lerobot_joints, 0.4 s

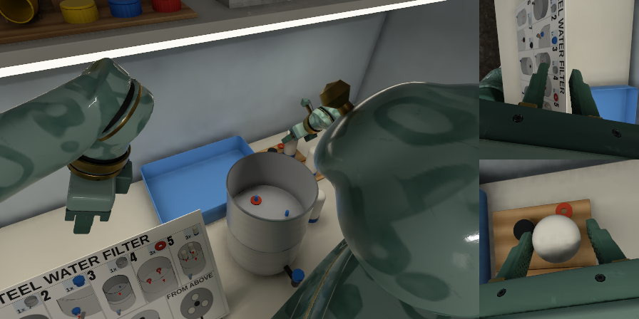R joints 82 70 -104 76 -112 33 17, 556 -544 101, 57 -7 -82, -14 -99 -1, 67. L joints 135 35 -101 115 -123 130 91, 416 192 432, 26 33 -91, 88 -46 9, 28. Torso joints 365. Base. Camera 91 196 784, 51 -51 -69, -68 -73 3
{"right_j1.pos": 81.6, "right_j2.pos": 70.4, "right_j3.pos": -104.4, "right_j4.pos": 76.2, "right_j5.pos": -112.3, "right_j6.pos": 33.1, "right_j7.pos": 17.2, "right_grip.pos": 61, "left_j1.pos": 135.2, "left_j2.pos": 35.0, "left_j3.pos": -101.3, "left_j4.pos": 115.1, "left_j5.pos": -122.7, "left_j6.pos": 129.7, "left_j7.pos": 91.0, "left_grip.pos": 25, "t1.pos": 365.1, "forward.pos": 0.0, "left.pos": 0.0, "turn_left.pos": 0.0}

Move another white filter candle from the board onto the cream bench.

{"right_j1.pos": 81.5, "right_j2.pos": 70.3, "right_j3.pos": -104.4, "right_j4.pos": 76.0, "right_j5.pos": -112.2, "right_j6.pos": 33.2, "right_j7.pos": 17.0, "right_grip.pos": 34, "left_j1.pos": 135.2, "left_j2.pos": 35.0, "left_j3.pos": -101.3, "left_j4.pos": 115.0, "left_j5.pos": -122.7, "left_j6.pos": 129.7, "left_j7.pos": 91.0, "left_grip.pos": 25, "t1.pos": 365.0, "forward.pos": 0.0, "left.pos": 0.0, "turn_left.pos": 0.0}
